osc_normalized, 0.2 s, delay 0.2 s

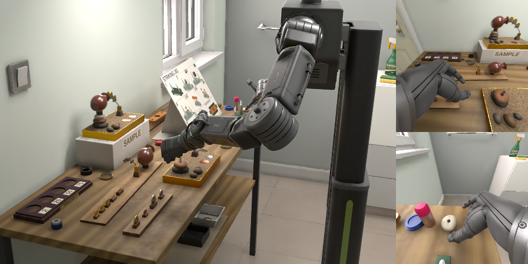R 292 -759 29, 59 -26 -77, -41 -91 0, 47, tips 12 -2 105, 12 80 106, 5 36 62, -8 34 55, -18 33 50. L 429 178 137, 15 -62 -77, -97 -24 0, 10, tips 13 -23 104, 13 -55 105, 6 -37 62, -8 -34 55, -18 -33 50. Base. Camera 52 1550 721, 20 -92 -34, -98 -21 0

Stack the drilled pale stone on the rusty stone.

[0.000, 0.000, 0.000, 0.000, 0.000, 0.000, -0.17, 0.000, 0.000, 0.000, 0.000, 0.000, 0.000, 0.000, 0.000, 0.000, 0.000, 0.000, 0.000, 0.000, 0.000, 0.000, 0.000, 0.000, 0.000, 0.000, 0.000, 0.000, 0.74, 0.000, 0.000, 0.000, 0.000, 0.000, 0.000, 0.000, 0.000, 0.000, 0.000, 0.000, 0.000, 0.000, 0.000, 0.000, 0.000, 0.000, 0.000]
